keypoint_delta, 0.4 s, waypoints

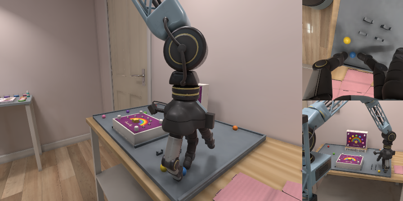R 79 242 317, 1 100 1, 63 -2 77, 27, tips 0 -26 176, 30 123 159, 0 24 178, -30 125 157. Camera 280, 0 22 98, 100 1 0

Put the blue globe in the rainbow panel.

R500500500507501509492501491t500506500i500502498m500493500r500499501
